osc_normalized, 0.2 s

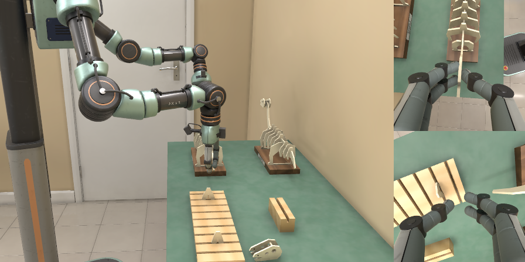R 415 -387 115, 6 9 -99, 59 80 10, 14, tips 0 -16 146, 12 15 147, -12 15 146. L 600 57 199, -11 -48 -87, -94 33 -6, 0, tips 0 9 144, 12 -7 146, -12 -7 146. Base. Camera -60 -1332 568, 39 87 -30, 91 -41 1

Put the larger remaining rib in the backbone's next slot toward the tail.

[-0.092, -0.143, -0.153, 0.021, -0.014, 0.295, 0.77, 0.000, 0.000, 0.000, 0.000, 0.000, 0.000, 0.000, 0.000, 0.000, 0.000, -0.002, 0.000, 0.000, 0.000, 0.000, 1.00, 0.000, 0.000, 0.000, 0.000, 0.000, 0.000, 0.000, 0.000, 0.000, 0.000, 0.000, 0.000]
